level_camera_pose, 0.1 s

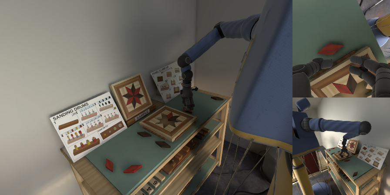R 240 695 1125, -1 100 0, 15 0 -99, 43, tips 0 -34 159, 15 32 161, -15 32 161. Camera 773, -5 46 89, 99 10 0
R560674531499600500515500401043t500500500i500500500m500500500

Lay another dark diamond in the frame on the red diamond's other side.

R573674539500600500502500400043
